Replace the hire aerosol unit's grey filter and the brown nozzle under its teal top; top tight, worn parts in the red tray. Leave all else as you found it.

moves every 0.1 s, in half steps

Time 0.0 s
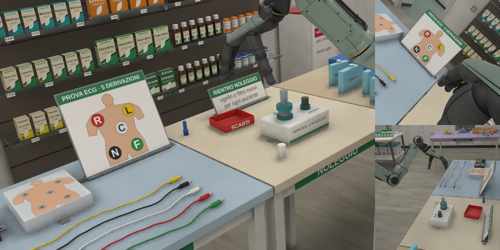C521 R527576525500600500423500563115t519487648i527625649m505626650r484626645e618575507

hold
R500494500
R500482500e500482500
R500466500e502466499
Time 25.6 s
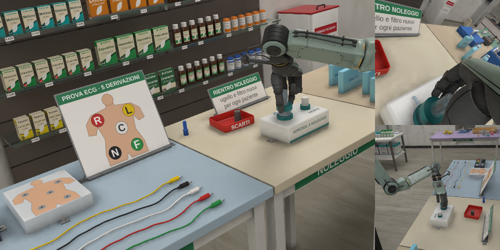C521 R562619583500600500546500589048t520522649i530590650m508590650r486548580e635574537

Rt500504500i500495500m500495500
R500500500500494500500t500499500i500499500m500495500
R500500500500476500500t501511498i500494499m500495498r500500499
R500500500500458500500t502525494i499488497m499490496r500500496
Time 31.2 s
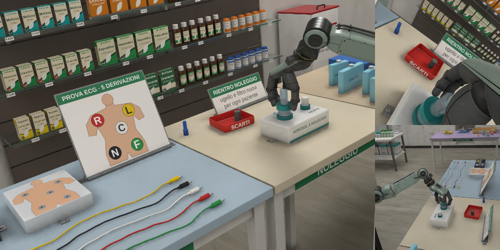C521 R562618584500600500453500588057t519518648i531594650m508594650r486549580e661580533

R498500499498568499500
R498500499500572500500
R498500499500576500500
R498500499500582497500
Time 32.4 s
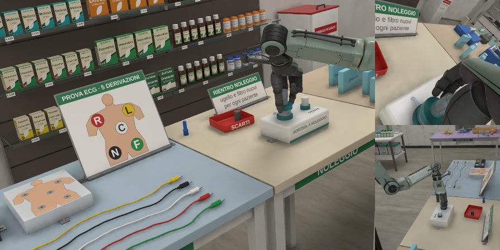C521 R562619583500600500549500587057t519518648i531594650m508594650r486549580e634573537

R500500500498498499500t500501500i500498500m500498500
Rt500505500i500495500m500495500
R500500500500498500500i500495500m500495500
R500500500500496500500t500504500i500494500m500495500
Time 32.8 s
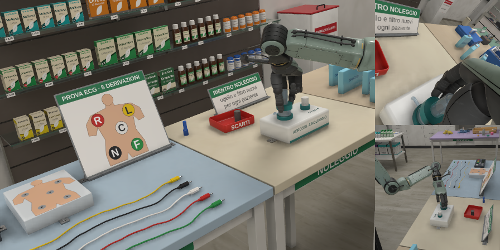C521 R562619583500600500548500588048t520522648i531589650m508589650r486549580e634573538

R500500500500496500500t500504500i500494500m500495500
R500500500500494500500t500499500i500499500m500498500
R500500500500478500500t501512498i499494498m500494498r500500499
R498498499500458500500t502525494i499488497m500489496r500500496
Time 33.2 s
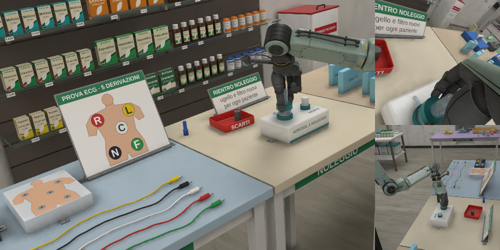C521 R562619584501600499536500593044t520523648i531587650m508587650r486549579e636574537

R501498498502438501500t503535490i498483496m499484494
R501496498500422503500i498483496r500500496
R503496500499420502500t503534490i498481495m500482494r500500497
R503496500502424501500r500500497
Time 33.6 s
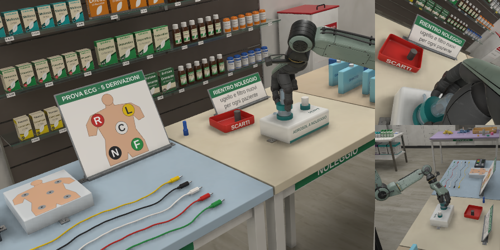C521 R562618583501600499480501598042t520525648i531586650m508586650r486549574e652579535

R503496500502428501500r500501497
R501494498500432503500
R500494500499436502500t502534490r500501497
R502496501499438502500
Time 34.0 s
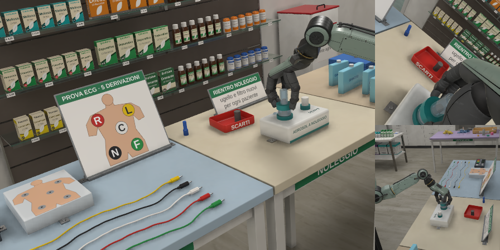C521 R562618583501600500434501575042t520525648i531586650m508587650r486550570e662580533

R503494500500440503500i497481496r500501497
R503494500502442501500
R502496501500442500500
R502496501499440502500
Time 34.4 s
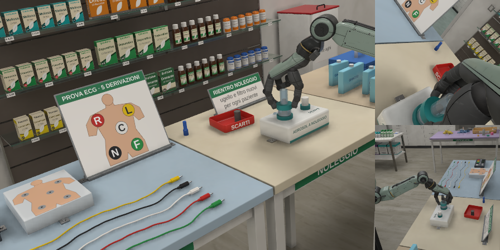C521 R562618583501600501407500538042t520525648i531586650m508587650r486551568e664580534

R502496501499440502500
R502496501498440499500
R502496501498438499500
R502496501498434499500
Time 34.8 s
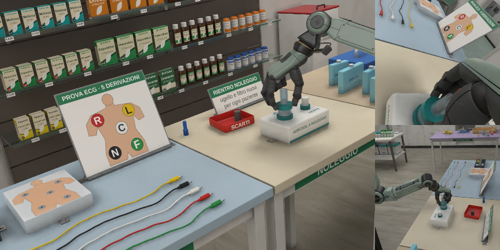C521 R562618583500600501400500491042t520525648i531586650m508587650r486551568e659579539

R502496501498430499500
R502496501498424499500
R502496501498418499500
R500496503498414499500
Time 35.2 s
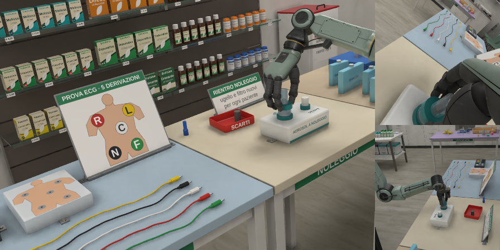C521 R562618583500600501423500436042t519525648i531586650m508587650r486551568e648576549

R500496503498412499500
R500496503498418499500
R500496503498434499500
R500494503500456497500
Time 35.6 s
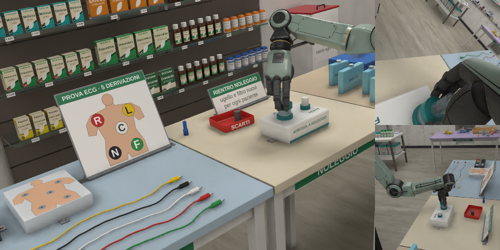C521 R562618584499600500468500405042t519525648i531586650m508587650r486551568e634569560

R502494501500480497500
hold
R502496501
hold
Rt502519496i499489498m500490497
R502498501t500502500i500499500m500499500
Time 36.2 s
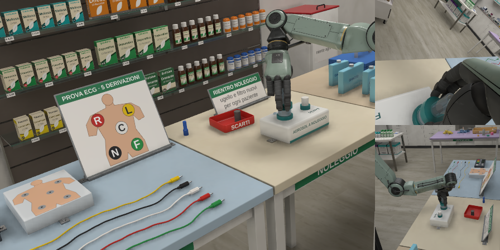C521 R562618584500600500473500404043t519525648i531587650m508587650r486551568e632568561

R502500501500502500500t500499500i500501500m500501500
R502500501500504500500
R502500501500504500500t500500499i499500500
Rt500499500i499501500m500500499
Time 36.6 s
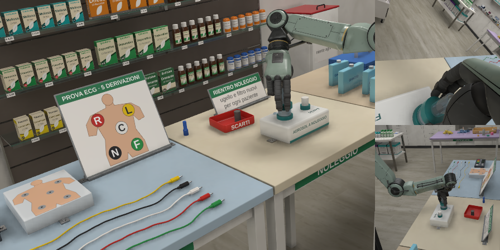C521 R562618584500600500470500404047t519523648i531589651m508590650r486551568e632568561

R500500500500512500500t500496500i500504500m500503500
R500500500500530500500t500494500i500507499m500506499r500498505
R500500500500552500500t500496500i500505499r500497507
R501500498500574500500i500501500m500502500r500498508
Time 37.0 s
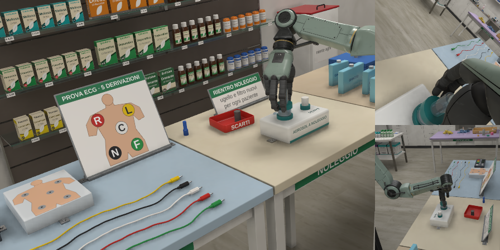C521 R562618584501600500443500418058t519518648i531595650m508595649r486548574e638571558

R503500500500586500500i500499500m500499500r500500506
R501500498502586501500r500500504
R501500498502584501500t501501501m500499500
R501500498502578501500r500500501
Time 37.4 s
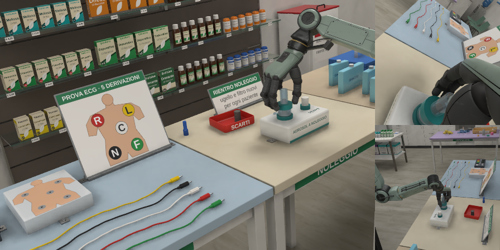C521 R562618584501600500405501469056t519518649i531594650m508594649r486548579e652577546

R501500498502574501500r500500501
R500500497502570501500
R498500499502564501500
R500500500502560501500
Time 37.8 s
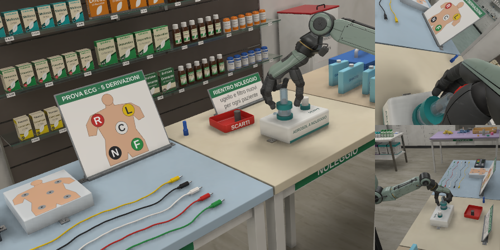C521 R562618584501600500402501521056t520519649i531594650m508594650r486548580e661580536

R500500500500558500500
R498500499500558500500
R498500499502558501500
R501502498502558501500
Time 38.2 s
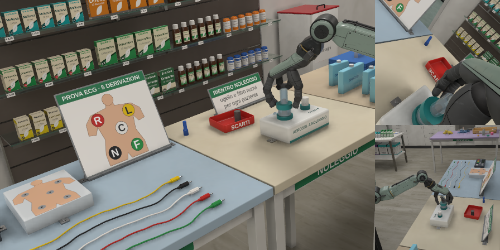C521 R562618584500600500421500562056t520519649i531594650m508594650r486548580e664580533

R501502498500558500500
R498500499500560500500
R498500499501562498500
R497500500500564497500
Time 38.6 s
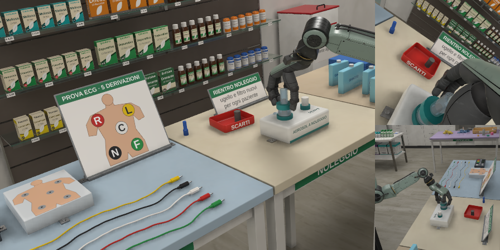C521 R562618583500600500458500591056t520519649i531594650m508594650r486548580e661580533

R497500500498570499500
R498500499500574500500
R498500499498580499500
R498500499498584499500
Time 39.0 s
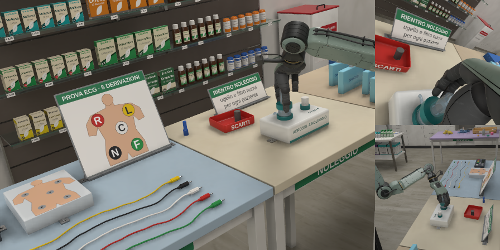C521 R562618583499600500516500599056t520519649i531594650m508594650r486548580e647578535

R497500500500572497500
R499500502500554497500
R500500500498530499500
hold
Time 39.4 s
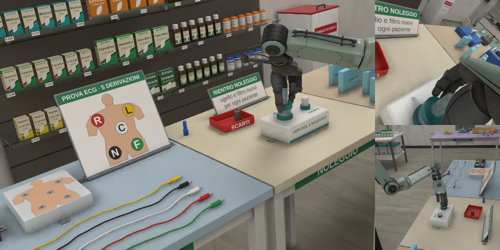C521 R562618583500600500548500588056t520519649i531594650m508594650r486548580e635574537

R502498501
hold
Rt500502499i500499500m500499500
Rt500505499i500495500m500496500
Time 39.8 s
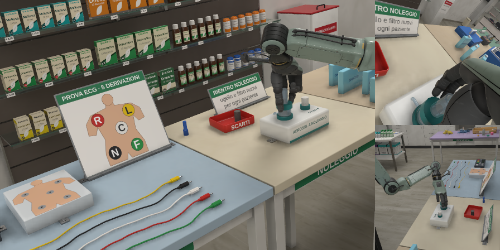C521 R562618583500600500548500588054t520520649i531593650m508593650r486548580e634574537

R500500500500498500500t500505500m500495500
R500500500500496500500i500495500m500496500
Rt500498500i500495500m500496500
R500500500500498500500i500495500m500496500
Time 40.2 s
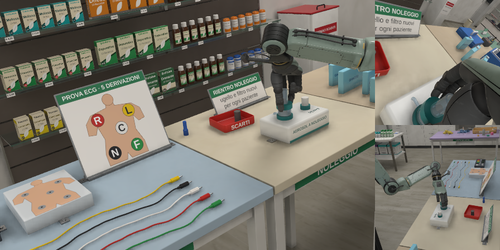C521 R562618583500600500546500589047t520522649i531587650m508588650r486548580e635574537

R500500500500494500500t500501500i499500500m500501500
R501500498500478500500t501514498i499495499m500496499r500500499
R500500497500460500500t502527494i499489497m500489496r500500496
R501498498500440500500t502535490i499482495m499483494
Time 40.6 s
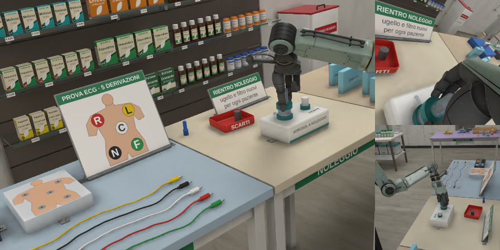C521 R561618583500600500525500597042t520525648i531587650m508587649r486548577e639575536

R503498500500422500500r500500496
R503496500500420500500t502534491i498481496m499483495r500500497
R503496500500424503500t502534490r500500497
R503496500500426503500r500501497
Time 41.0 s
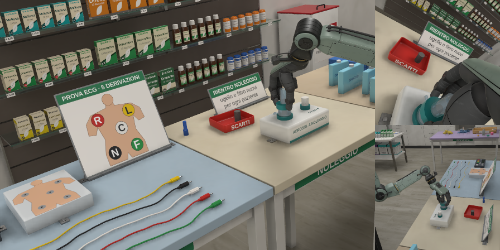C521 R562618583501600500466501594041t520526648i531586650m507586650r486548573e655579534

R503496500502432501500
R502496501500438500500m500483494r500501497
R502496501499440502500
R502496501499440502500r500501497
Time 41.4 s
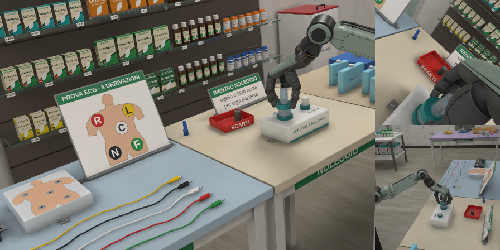C521 R562618583501600500426501567041t520526648i531586650m508586650r486550569e663580533

R502496501499440502500
R502496501499440502500
R502496501500440500500r500502499
R502496501500440500500
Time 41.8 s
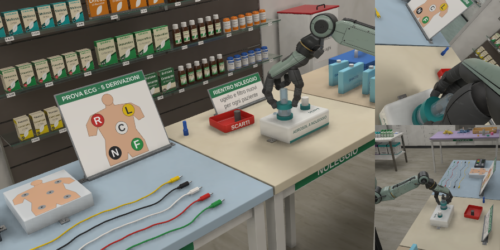C521 R562618583501600501404501526041t520526648i532586650m508587650r486551567e663580534

R502496501499438502500
R502496501499436502500
R500496503498432499500
R500496503498428499500
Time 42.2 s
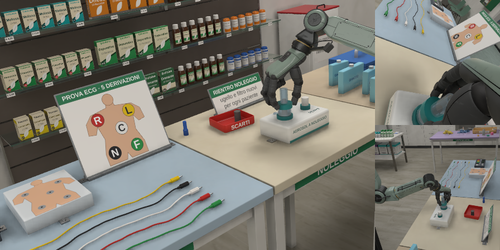C521 R562618583500600501403500476041t520526648i532586650m508587650r486552567e657579541

R500496503498422499500
R500494503498416499500
R500494503498412499500
R500494503498408499500
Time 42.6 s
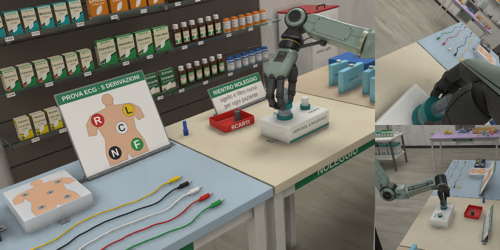C521 R562617584500600501437500422041t520526648i532586650m508587650r486552567e644574553

R500492503498420499500
R499494502498442499500
R500496500498466499500
hold
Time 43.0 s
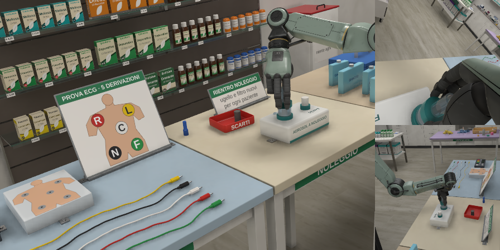C521 R562616584499600500470500404041t520526648i532586650m508587650r486552567e633568561

Rt501532490i497482495m500484494
Rt501525494i497486497m500487496
Rt501523495i498487497m500488497
R500488500501506498500
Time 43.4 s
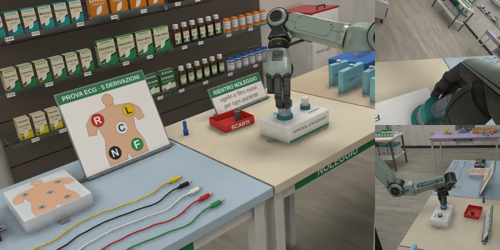C521 R562616584500600500470500405042t519525649i531586650m508587650r486552567e632568561

R500474500501512498500t501524494
R500458500500520500500
R501446498499528502500t502526494i498486497m500487496
R498454490500532500500t503530492i498485496m500486495
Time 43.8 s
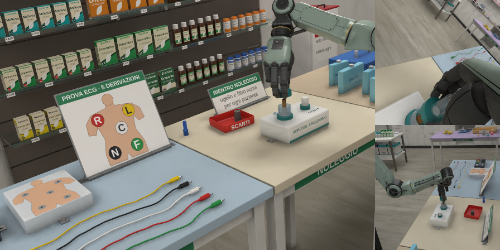C521 R562606583500600500453500411042t519525649i531586650m508587650r486552567e635569560

R493470479498534499500t503533490i498483495m500484494
R484492462498534499500t503535490i498482495m499483494
R478516444500532500500
R474534433500532500500
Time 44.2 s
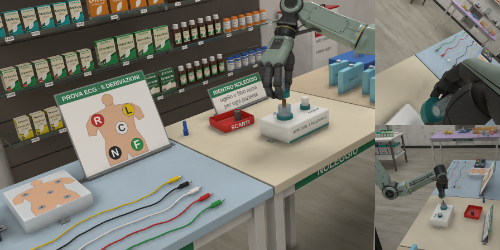C521 R558606574501600500432501426042t519525649i531585650m508586649r486552567e640573553

R475542429499534502500
R477548436500536503500
R480552445500536503500
R485558455499534502500
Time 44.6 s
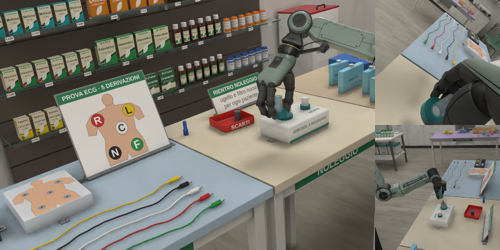C521 R553617560501600500415500447042t519525649i531585650m508586649r486552567e649577542

R488560464499534502500
R491564472502536501500
R494566479502536501500
R496566486500534503500
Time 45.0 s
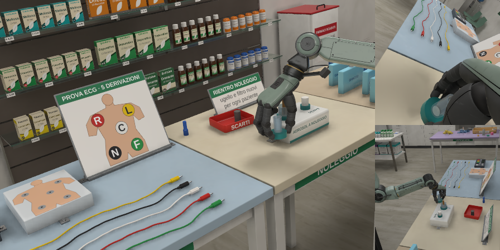C521 R551631554501600499404501472042t519525649i531585650m508586649r486552567e657579536

R498564493500530503500
R500552497502522501500
R500536500t504535489
R502520501500504500500
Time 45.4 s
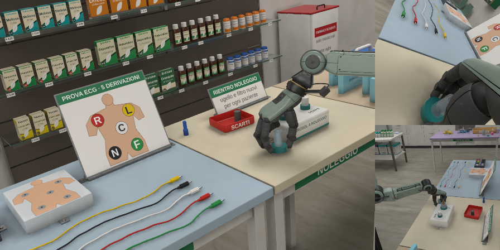C521 R551641554500600500401500485041t519525648i531585650m508586650r486552567e660580534

Rt504530492i497485497m500486496
Rt503524494i498488497m500489496
Ri498487497
Rt502521495i499489497m500490497
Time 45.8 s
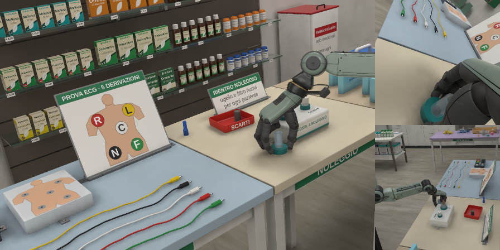C521 R551641554500600499401500486042t520525649i530586650m508586649r486552567e660580534

Rt501509498i499495499m500496499
R500500500500502500500t499500500i500501500m500500501
R500500500500504500500t499500500m500501500
Rt499500500i500501500m500501500
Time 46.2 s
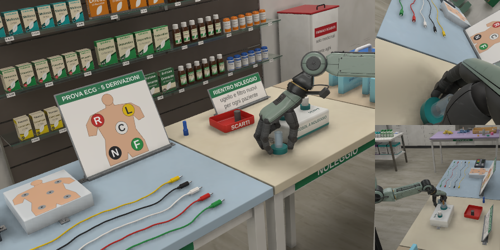C521 R551641554500600499401500488046t520523649i531587650m508588650r486552567e661580534

R500500500500502500500t501500500i500501500m500501500
R500498500500504500500t500499500i500502500m500502500
R500488500t500494500i500506500m500506500r500499502
R500472500t500492500i500508500m500509500r500497507
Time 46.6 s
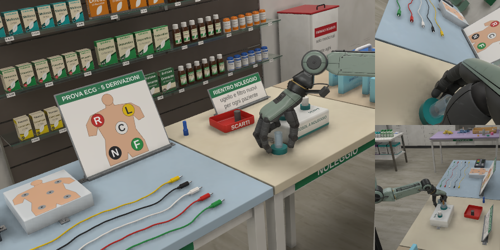C521 R551639554500600499401500490054t520519649i531592650m508592650r486551568e661580533

R500448503500508500500t500492500i500508500m500509500r500497508
R504428508500516500500m500505500r500498508
R508414519500520500500t500498500r500499505
R512410533500522500500r500500504
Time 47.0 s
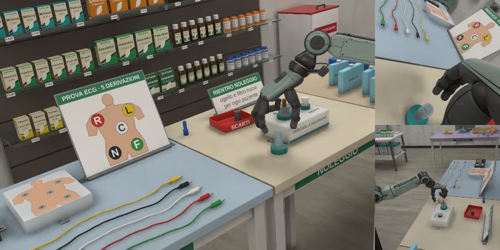C521 R552623557499600500400499502066t520513649i531598650m508599650r486548578e662580533

R514416540501520498500
R515428543501518498500
R511446534500514497500
R508466522500510497500t500501500
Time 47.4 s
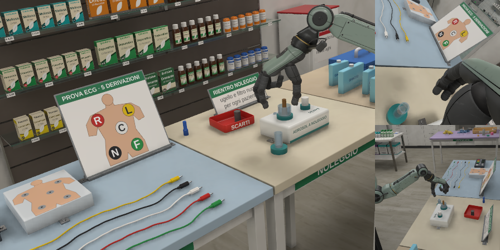C521 R555609565500600500401500514067t520513649i531598650m508599650r486549580e661580534

R504482511
hold
R499500502500500500500
hold
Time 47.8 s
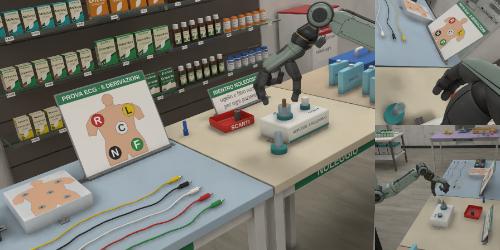C521 R555607566500600500401500516066t520514649i531598650m508599650r486549580e660580535

R500500500
hold
Ri500501500m501499500
Rt500495501i498507501m500489496
Rt499486501i494516501m498473482
